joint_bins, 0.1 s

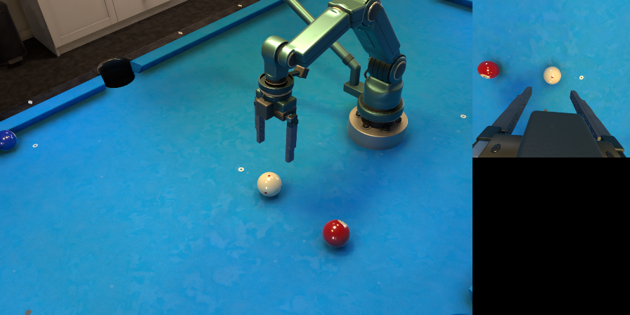R joints 0 28 77 0 72 0, 332 -39 137, 5 0 -100, 0 -100 0, 80. Camera 850 514 815, -44 -59 -68, -75 65 -8

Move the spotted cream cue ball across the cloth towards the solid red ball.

128 128 128 128 129 128 253
